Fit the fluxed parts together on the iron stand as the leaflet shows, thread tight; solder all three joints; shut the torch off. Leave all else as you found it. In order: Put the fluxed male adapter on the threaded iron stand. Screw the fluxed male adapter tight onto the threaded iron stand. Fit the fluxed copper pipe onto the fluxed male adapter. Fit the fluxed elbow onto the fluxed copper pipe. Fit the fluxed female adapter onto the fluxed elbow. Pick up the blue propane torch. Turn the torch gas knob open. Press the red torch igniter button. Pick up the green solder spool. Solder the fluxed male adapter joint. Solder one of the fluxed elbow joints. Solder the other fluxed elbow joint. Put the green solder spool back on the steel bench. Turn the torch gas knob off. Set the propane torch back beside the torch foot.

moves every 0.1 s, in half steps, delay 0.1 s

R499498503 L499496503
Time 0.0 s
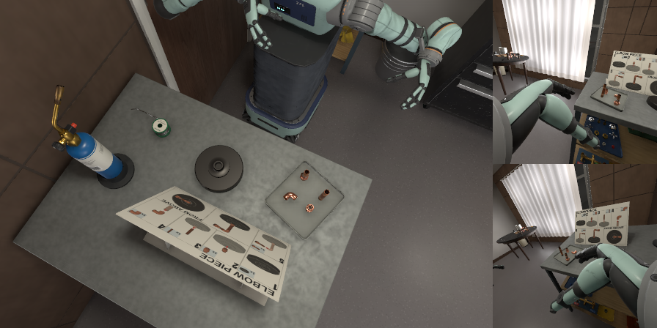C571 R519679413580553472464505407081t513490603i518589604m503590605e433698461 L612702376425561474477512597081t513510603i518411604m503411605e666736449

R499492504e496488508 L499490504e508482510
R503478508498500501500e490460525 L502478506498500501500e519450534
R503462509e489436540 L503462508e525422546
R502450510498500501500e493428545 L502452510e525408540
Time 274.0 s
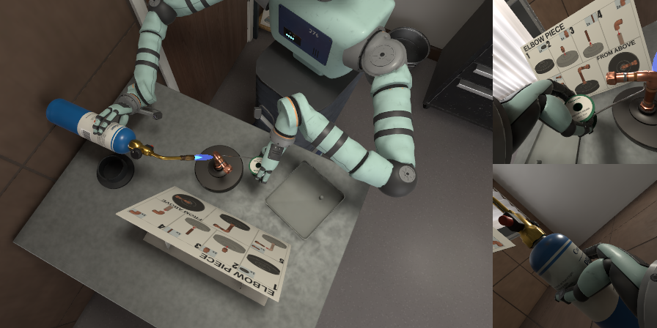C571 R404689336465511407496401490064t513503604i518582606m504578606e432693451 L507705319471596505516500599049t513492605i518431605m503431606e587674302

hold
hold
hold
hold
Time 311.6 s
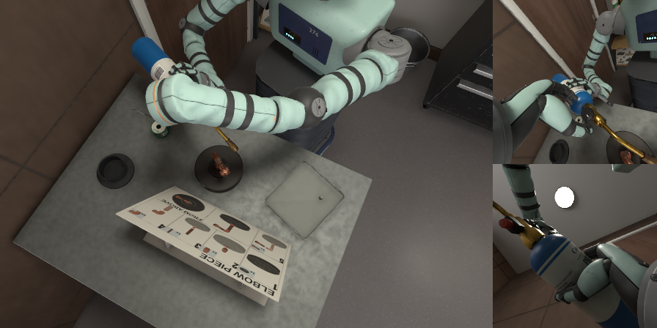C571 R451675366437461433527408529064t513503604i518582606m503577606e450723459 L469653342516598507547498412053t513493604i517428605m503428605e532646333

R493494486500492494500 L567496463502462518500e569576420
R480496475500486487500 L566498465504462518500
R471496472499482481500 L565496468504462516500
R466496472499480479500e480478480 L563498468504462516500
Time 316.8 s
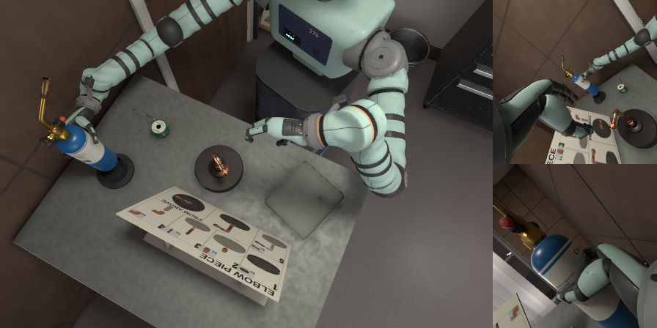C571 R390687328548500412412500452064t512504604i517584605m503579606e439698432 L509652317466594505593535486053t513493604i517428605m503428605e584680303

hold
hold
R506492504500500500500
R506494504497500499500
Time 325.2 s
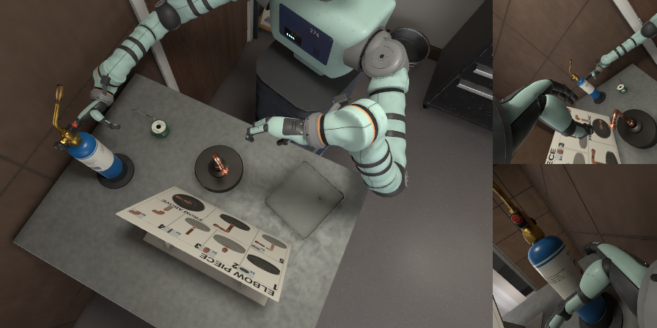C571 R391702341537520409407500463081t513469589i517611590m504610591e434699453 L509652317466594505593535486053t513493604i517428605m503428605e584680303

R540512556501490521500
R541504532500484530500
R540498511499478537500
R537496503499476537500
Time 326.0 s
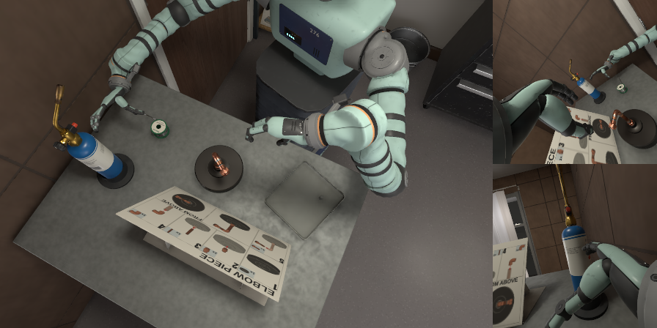C571 R407706354544539419427463443081t513469589i517611590m504610591e441711465 L509652317466594505593535486053t513493604i517428605m503428605e584680303

R538496505499478537500
R537496503500476536500
R537496503501478538500
R538496505499478539500
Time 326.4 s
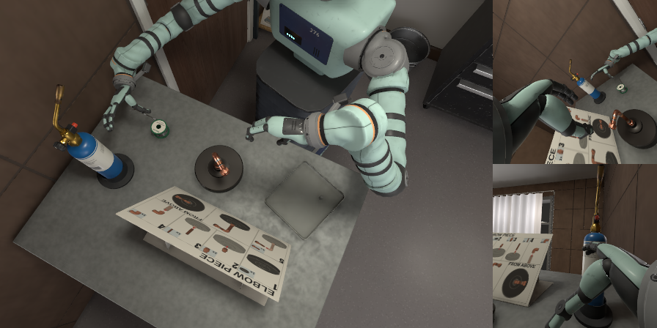C571 R415706355544551426451445432081t513469589i517611590m504610591e443714463 L509652317466594505593535486053t513493604i517428605m503428605e584680303

R538496505499478537500
R538496505500478536500
R538496505500478536500
R538496505499478537500
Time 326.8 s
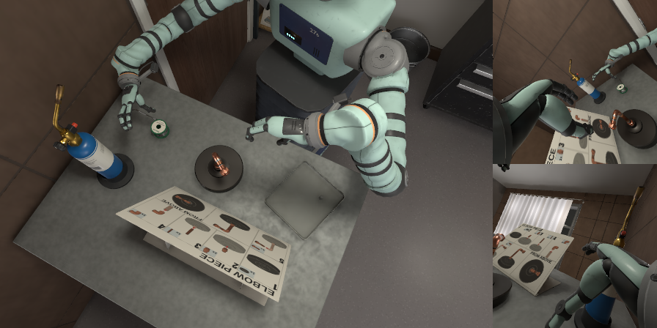C571 R423706355539564433481434427081t513469589i517611590m504610591e443715462 L509652317466594505593535486053t513493604i517428605m503428605e584680303

R540496505499478537500
R538496505500478536500
R536496506502480533500
R529498504501484527500
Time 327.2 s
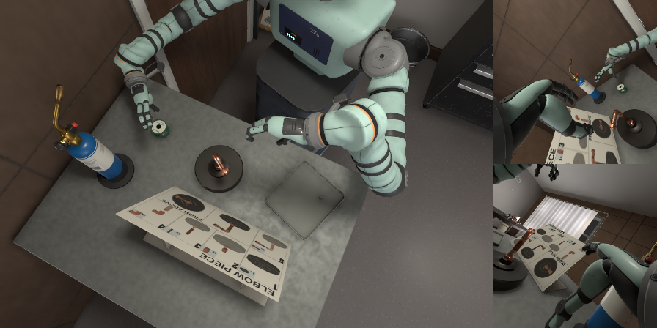C571 R431706356529573439513433426081t513469589i517611590m504610591e442714462 L509652317466594505593535486053t513493604i517428605m503428605e584680303

R520498503500488517500
R510496503499494509500
hold
hold
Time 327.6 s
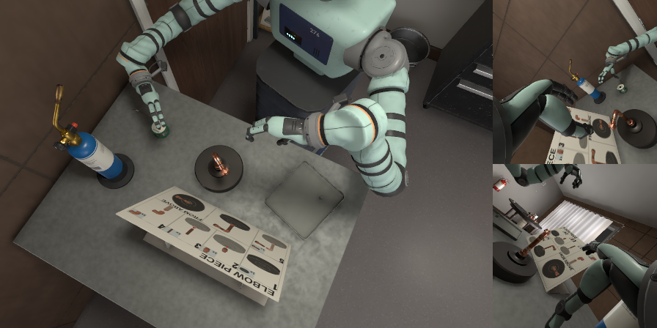C571 R435707357523577441529437428081t513469589i517611590m504610591e442713461 L509652317466594505593535486053t513493604i517428605m503428605e584680303

hold
R503498501
hold
hold
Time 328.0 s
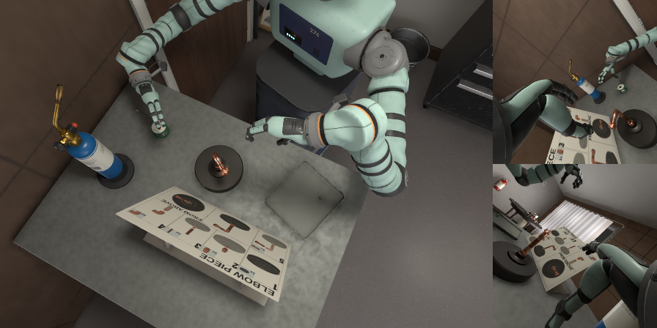C571 R435707357523577441529437428081t513469589i517611590m504610591e442713461 L509652317466594505593535486053t513493604i517428605m503428605e584680303

hold
hold
hold
hold
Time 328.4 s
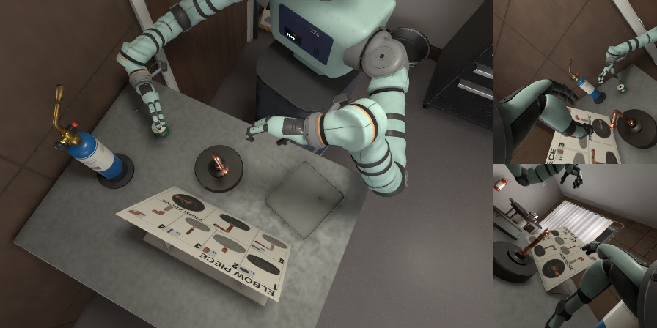C571 R435707357523577441529437428081t513469589i517611590m504610591e442713461 L509652317466594505593535486053t513493604i517428605m503428605e584680303

hold
hold
hold
hold
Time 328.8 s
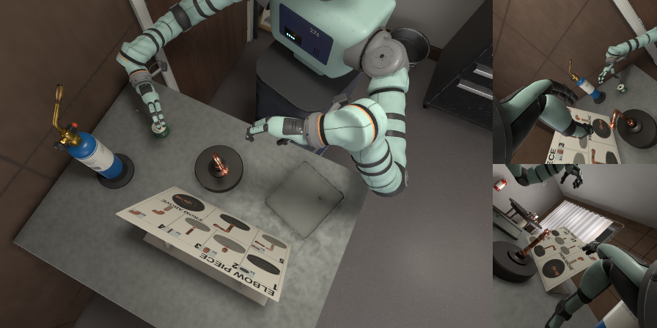C571 R435707357523577441529437428081t513469589i517611590m504610591e442713461 L509652317466594505593535486053t513493604i517428605m503428605e584680303

hold
hold
hold
hold
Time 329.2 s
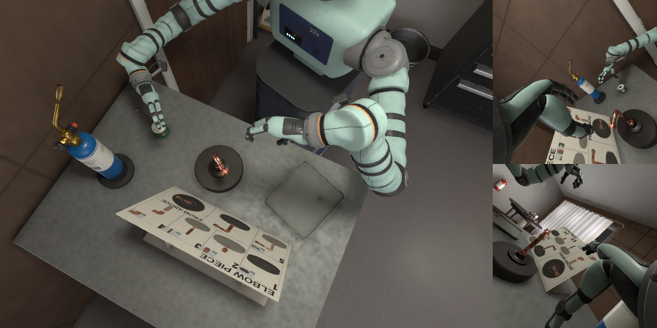C571 R435707357523577441529437428081t513469589i517611590m504610591e442713461 L509652317466594505593535486053t513493604i517428605m503428605e584680303

done
